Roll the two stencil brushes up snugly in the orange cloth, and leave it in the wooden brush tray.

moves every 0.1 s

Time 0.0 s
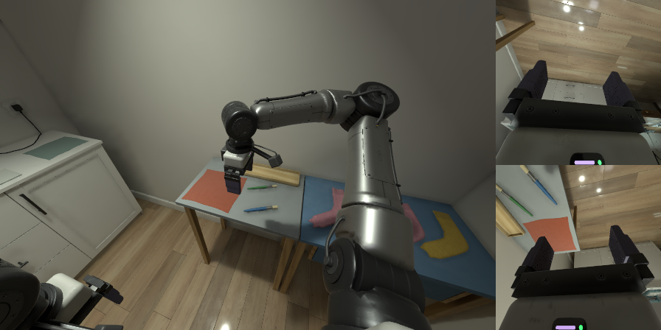C538 R492586344500600500469500405094e572538358 L431596264500600500468500405094e416561184

hold
B500495503
B500482512
B500466522
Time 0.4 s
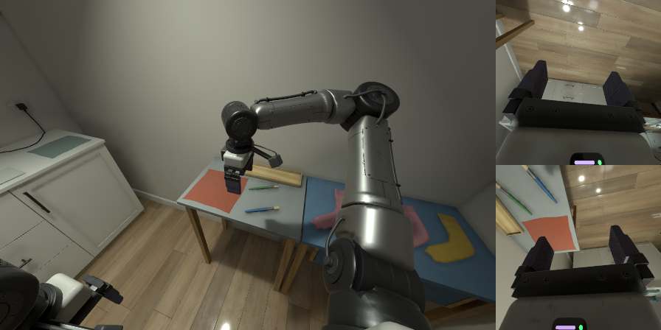C539 R492586344499600500469500405094e573538357 L431596263500600500468500405094e415561184

B499455529
B498455529
B498464524
B499480513
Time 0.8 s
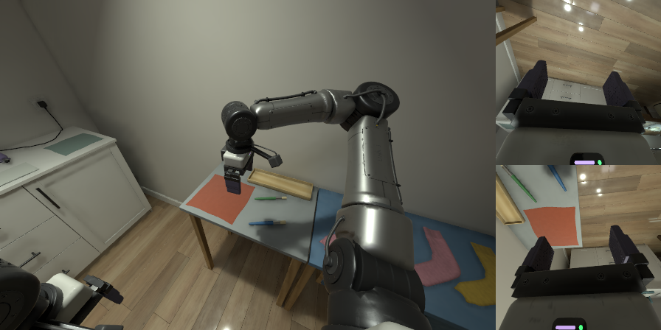C538 R492585344500600501469500405094e572538357 L432596264500600500468500405094e415561184

hold
hold
hold
hold
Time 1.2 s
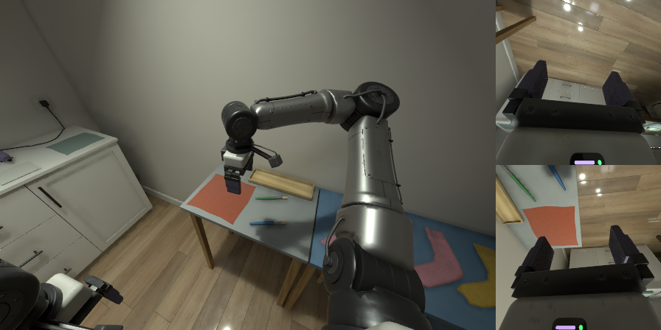C538 R492586344499600500469500405094e572538359 L431596264500600500468500405094e416561184

hold
hold
R501502500500499500460
R508514504500497500460
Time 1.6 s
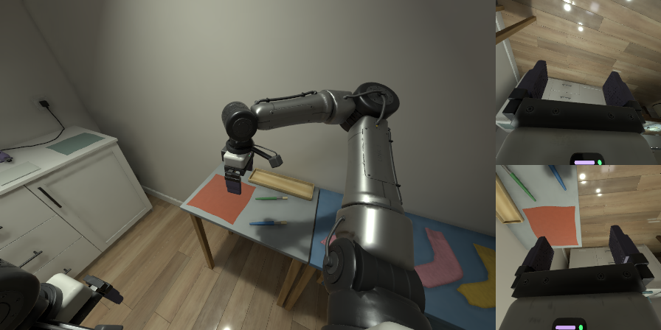C538 R492586344499600501470500405094e572538359 L431596264500600500468500405094e416561184

R516528507500494500460
R522541508500492500460e523521500
R526548510500492500460e524505491
R529553512500493499465e522494488
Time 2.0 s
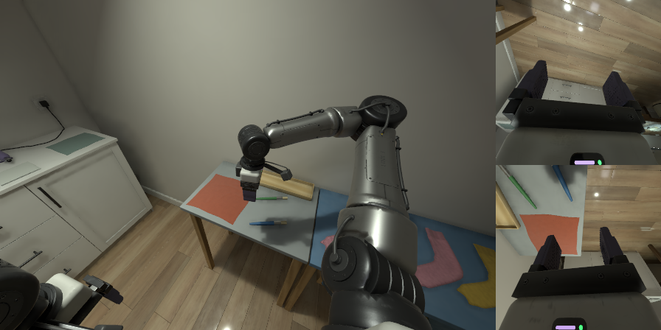C538 R502605348499600500480500402061e581546358 L431596264500600500468500405094e416561184

R530558512500493499500
R529560512500492500500
R528560511500492500500
R525557509500492499500
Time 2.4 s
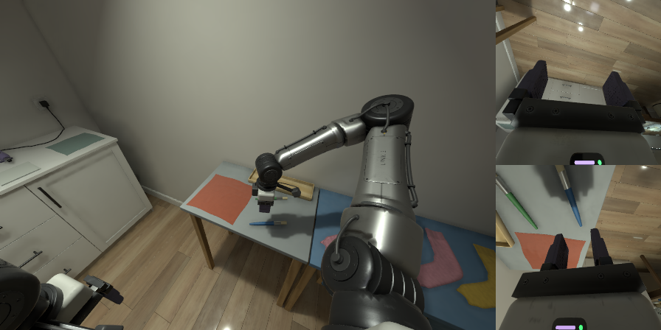C538 R514631353500600500492500400039e585544355 L431596264500600500468500405094e416561184

R520552507500493499500
R513544505500493500500
R507535503500493500500
R503520502501495500500
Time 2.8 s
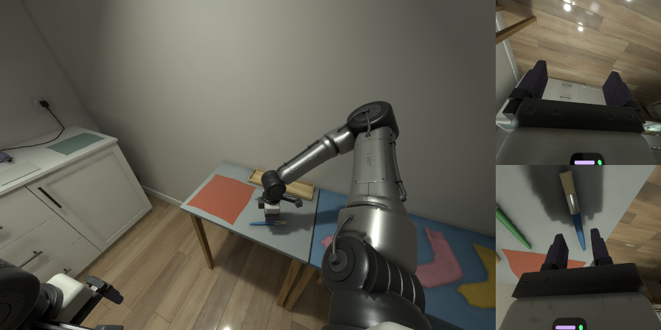C538 R519649355500600499503499400039e582550359 L431596264500600500468500405094e416561184

R501507501
hold
hold
R500516499
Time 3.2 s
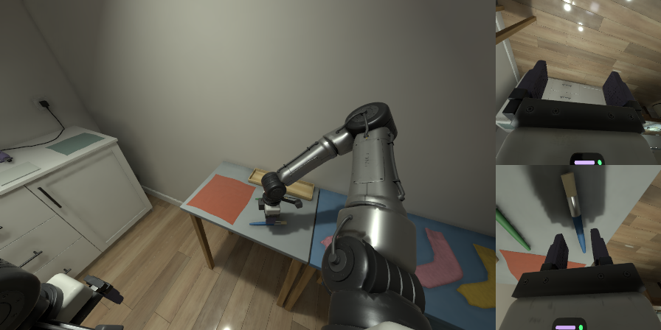C538 R519650355500600500504500400039e582551360 L431596264500600500468500405094e416561184

R501531499499500500490
R501532499
R501523500
R500512500
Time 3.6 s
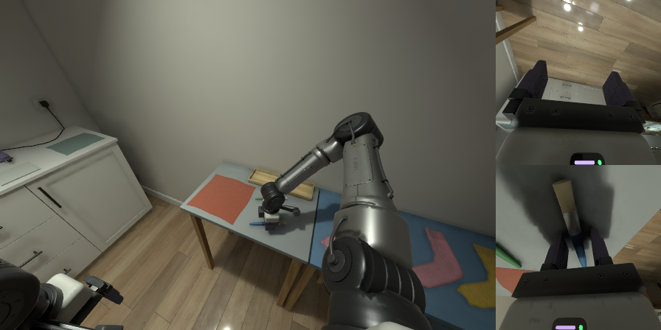C538 R519662355500600499504499400037e578559363 L431596264500600500468500405094e416561184

hold
hold
R500500501501500499479
hold
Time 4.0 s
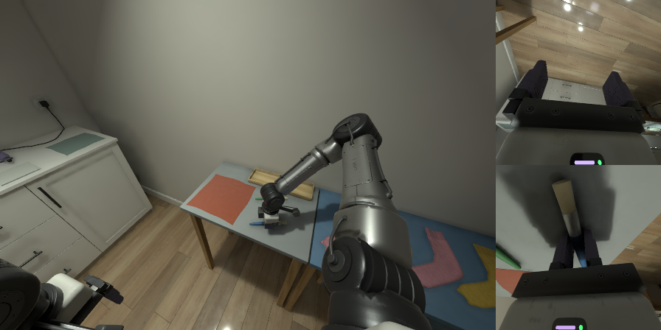C538 R519662355501600500504500400017e578560364 L431596264500600500468500405094e416561184

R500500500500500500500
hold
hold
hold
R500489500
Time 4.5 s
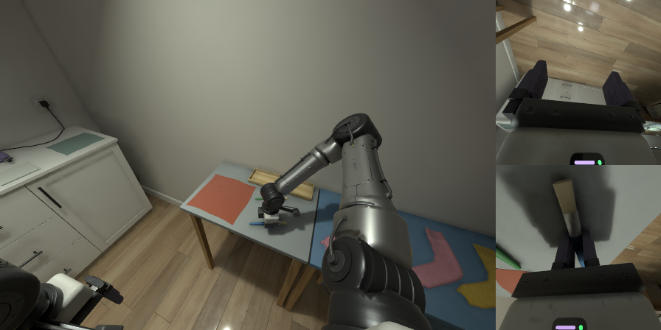C538 R519662355500600500504500400016e578560364 L431596264500600500468500405094e416561184

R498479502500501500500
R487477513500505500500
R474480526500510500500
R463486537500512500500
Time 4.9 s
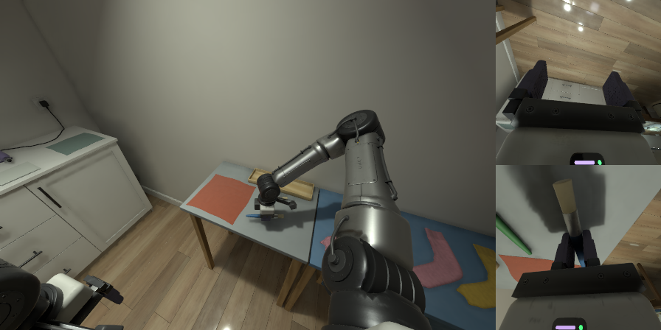C538 R514653361500600500496500400017e578557363 L431596264500600500468500405094e416561184

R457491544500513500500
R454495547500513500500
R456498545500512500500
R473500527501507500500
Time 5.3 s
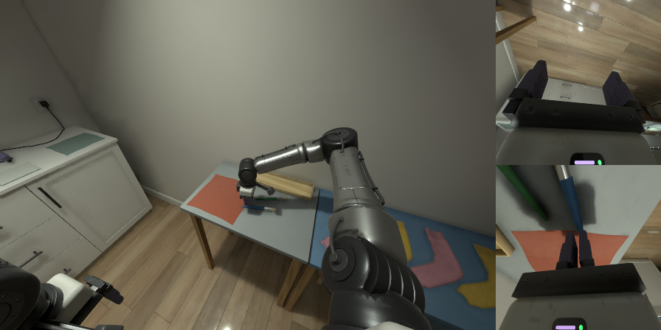C538 R495650380501600499477499403007e570574368 L431596264500600500468500405094e416561184

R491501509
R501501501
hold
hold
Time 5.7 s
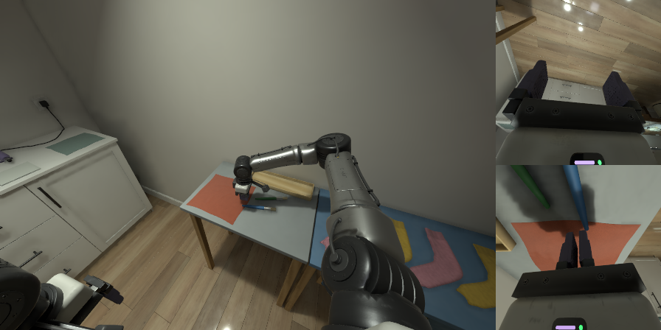C538 R493651382501600500475500403007e568577369 L431596264500600500468500405094e416561184

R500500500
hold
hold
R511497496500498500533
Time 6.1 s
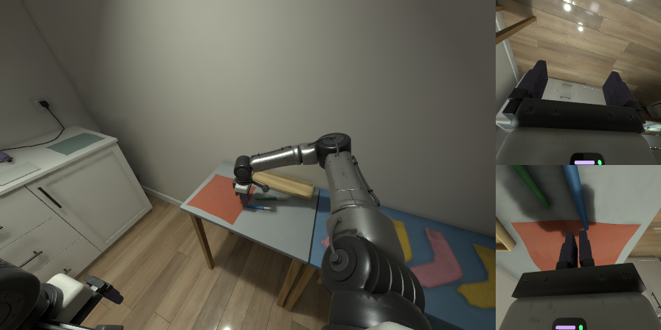C538 R493651382501600500476500403007e568577369 L431596264500600500468500405094e416561184

R523494492500496500500
R532493490500496500500
R534494489500496501500
R529500491500495501500
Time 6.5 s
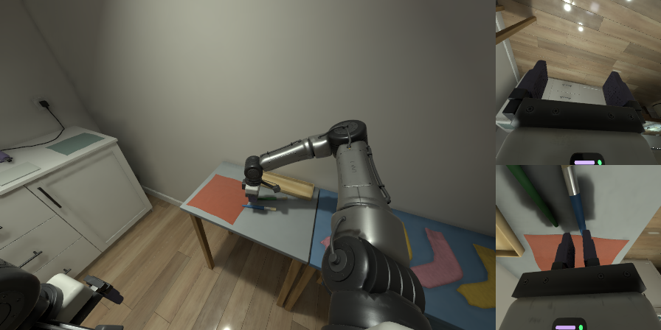C538 R505648378500600500481500402021e576563365 L431596264500600500468500405094e416561184

R521507493499495500500
R510506496
R503502499
hold
